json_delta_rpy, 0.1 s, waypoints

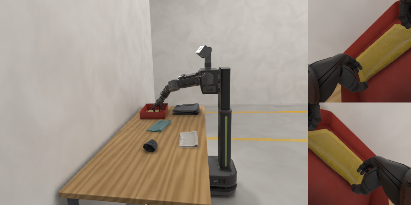R 575 -145 73, 0 0 -100, 100 0 0, 35, tips 12 16 104, 18 64 105, 3 64 105, -11 64 102, -24 65 92. L 575 44 73, 0 0 -100, -100 0 0, 35, tips 12 -15 104, 18 -63 105, 3 -64 105, -11 -64 102, -23 -66 92. Base. Camera 201 2271 676, 17 -96 -22, -99 -16 -6

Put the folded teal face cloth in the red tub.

{"right": {"position": {"x": -0.9, "y": -0.2, "z": 41.4}, "rotation": {"roll": 0.0, "pitch": -1.8, "yaw": 0.0}, "grip": 0.43, "thumb": {"thumb_x": 0.1, "thumb_y": 0.7, "thumb_z": 0.1}, "index": {"index_x": 0.0, "index_y": -0.5, "index_z": 0.0}, "middle": {"middle_x": 0.1, "middle_y": -0.8, "middle_z": 0.0}, "ring": {"ring_x": 0.1, "ring_y": -1.4, "ring_z": 0.0}, "little": {"little_x": 0.0, "little_y": 0.2, "little_z": 0.0}}, "left": {"position": {"x": -1.0, "y": -0.1, "z": 41.4}, "rotation": {"roll": -0.1, "pitch": -0.7, "yaw": 0.0}, "thumb": {"thumb_x": 0.3, "thumb_y": -0.7, "thumb_z": 0.0}, "index": {"index_x": -0.1, "index_y": 0.0, "index_z": 0.0}, "middle": {"middle_x": 0.0, "middle_y": -0.1, "middle_z": 0.0}, "ring": {"ring_x": 0.1, "ring_y": 0.7, "ring_z": 0.0}, "little": {"little_x": -0.1, "little_y": -0.2, "little_z": 0.0}}, "base": {"forward": 0.0, "left": -0.4, "turn_left": 0.0}}
